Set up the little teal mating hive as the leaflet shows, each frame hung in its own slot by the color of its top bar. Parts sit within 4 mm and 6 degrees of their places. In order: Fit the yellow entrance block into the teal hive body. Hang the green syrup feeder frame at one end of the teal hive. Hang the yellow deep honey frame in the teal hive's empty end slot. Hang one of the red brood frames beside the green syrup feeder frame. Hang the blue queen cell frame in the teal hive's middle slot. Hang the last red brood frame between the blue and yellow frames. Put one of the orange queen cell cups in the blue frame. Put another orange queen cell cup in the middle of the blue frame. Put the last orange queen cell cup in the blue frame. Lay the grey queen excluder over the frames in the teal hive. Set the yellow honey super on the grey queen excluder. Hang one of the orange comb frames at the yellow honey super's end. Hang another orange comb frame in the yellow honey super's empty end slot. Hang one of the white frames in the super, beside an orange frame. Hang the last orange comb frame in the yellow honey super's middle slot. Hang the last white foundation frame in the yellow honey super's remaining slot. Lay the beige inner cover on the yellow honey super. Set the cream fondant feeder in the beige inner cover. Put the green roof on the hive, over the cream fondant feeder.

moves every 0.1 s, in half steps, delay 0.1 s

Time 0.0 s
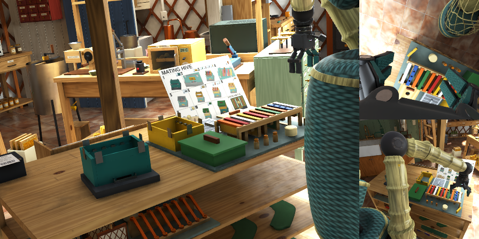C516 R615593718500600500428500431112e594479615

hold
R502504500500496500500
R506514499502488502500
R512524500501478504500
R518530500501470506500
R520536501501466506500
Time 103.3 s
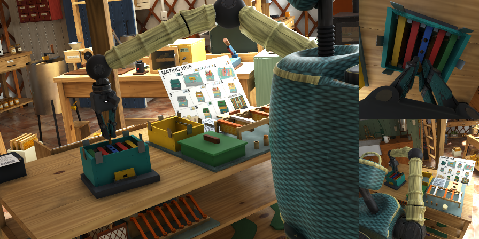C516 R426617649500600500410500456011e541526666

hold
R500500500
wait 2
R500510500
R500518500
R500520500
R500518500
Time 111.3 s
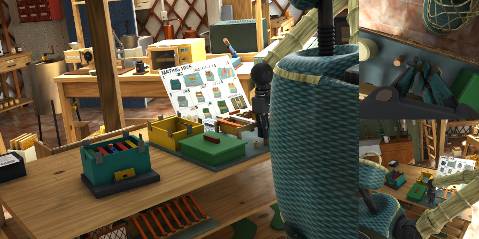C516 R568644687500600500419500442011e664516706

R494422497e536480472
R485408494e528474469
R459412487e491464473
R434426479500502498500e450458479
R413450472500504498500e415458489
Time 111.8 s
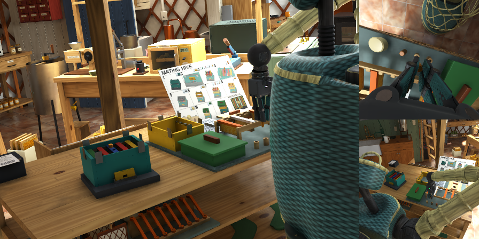C516 R565624685500600501419500442011e670510699

R401470469500504500500e396464494
R397484468500504502500e390470494
R395488468e390476492
R396488466498504502500e392482490
R396488466e395486488
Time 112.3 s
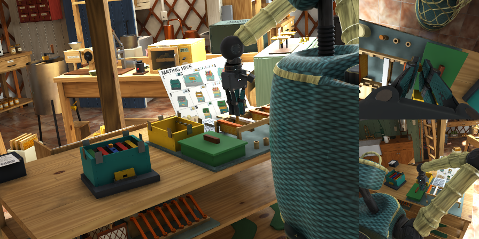C516 R539615677501600501417501445011e642500696

R395488468500504502500e397490484
R395488468e399494483
R396488466500504502500e404498481
R396488466500504502500e404502477
R395488468500504502500e406504476
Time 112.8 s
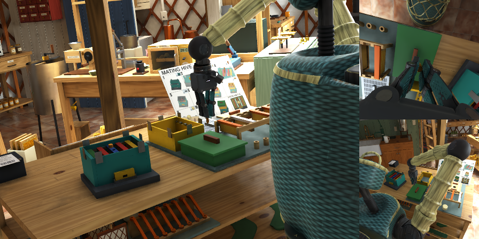C516 R511612668501600501415501448011e614497691

R396488466e409508474
R396488466500504502500e409510472
R396490466e409514470
R395492468500504502500e411518468
R396494466e411522468
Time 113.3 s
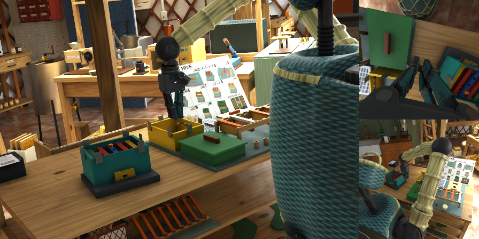C516 R483608659501600500413501450011e589499683

R395494468502504502500e412524466
R396496466e412528462
R396500466500502502500e414532461
R398502466500504502500e415538459
R397506468e417542457
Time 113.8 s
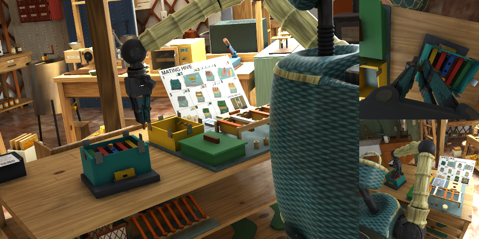C516 R455607649501600500412501453011e565507673

R401514469502502502500e419546457
R419528473502502502500e430546465
R440540480
R467540490500502502500
R486530496
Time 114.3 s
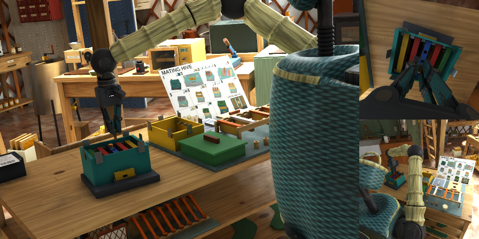C516 R432612642501600500411501455011e545519663

R498518500
hold
hold
hold
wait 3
R500510500
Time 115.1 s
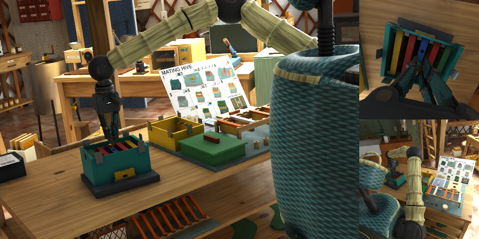C516 R430617641500600500410500456011e543521662

R502518502
R502522500
R500518500
R500518500
R500520500e495512507
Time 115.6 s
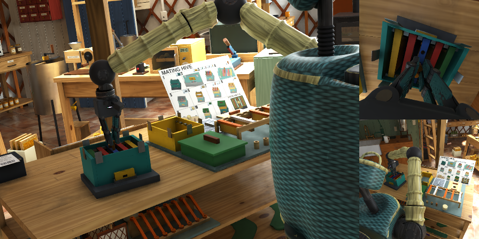C516 R430621642500600500410500456011e542522663

R500524500
R500522500
R500512498
hold
R500502500
